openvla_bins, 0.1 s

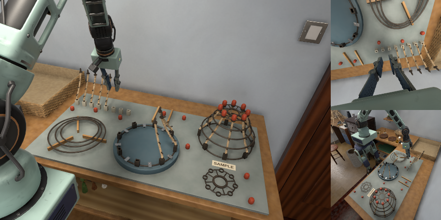R -222 -103 987, -4 60 80, -99 -14 6, 23. Base. Camera 686, 8 -82 -57

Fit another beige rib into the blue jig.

117 131 146 126 131 131 43 128 128 128
